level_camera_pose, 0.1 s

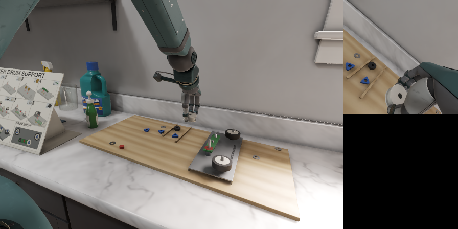R 72 226 624, 0 100 0, 51 0 86, 33, tips 15 22 124, 24 69 125, 7 70 126. Base. Camera 362, 1 34 94, 100 -3 0
R518556406500600500551500586033t500500500i500500500m500500500 B500500500

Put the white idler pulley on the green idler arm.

R526556396500600500557500582018t500510499i499495499m500494498
